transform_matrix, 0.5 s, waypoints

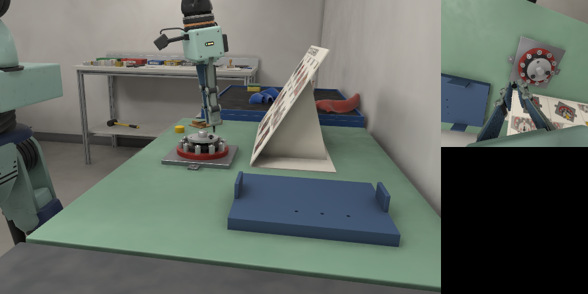R 484 104 972, 14 7 -99, -49 87 -1, 14. Base. Camera 623 -681 1137, -14 95 -29, 99 15 2
matrix: -0.860 -0.490 0.139 0.484 -0.485 0.872 0.072 0.104 -0.157 -0.006 -0.988 0.972; gripper: 0.014
base: 0.000 0.000 0.000

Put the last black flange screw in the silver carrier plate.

matrix: -0.786 -0.606 0.125 0.421 -0.598 0.796 0.096 0.161 -0.158 0.001 -0.987 0.955; gripper: 0.011
